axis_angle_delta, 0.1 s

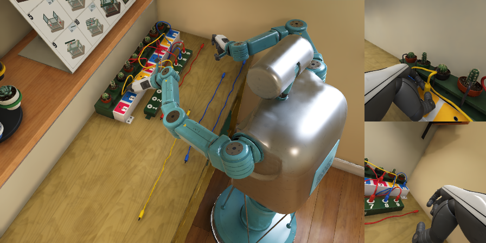R 565 -267 942, 43 -4 -90, 74 -56 38, 27, tips 16 18 106, 16 77 108, 6 43 74. L 752 97 859, 70 -13 -70, -21 -98 -3, 2, tips 20 -35 106, 18 -58 108, 7 -45 62. Base. Camera -114 737 2035, 38 -44 -81, -75 -66 0

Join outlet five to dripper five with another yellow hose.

right position: 0.1 0.0 0.0; gripper: 2.7; thumb: 0.0 0.0 0.0; index: 0.0 0.0 0.0; middle: 0.0 0.0 0.0
left position: 0.0 -0.1 -0.8; rotation: -0.20 0.97 -0.15 0.3; gripper: 0.0; thumb: 0.0 -1.9 -1.2; index: 0.4 1.9 -1.2; middle: 0.0 0.0 0.0
base: 0.0 0.0 0.0
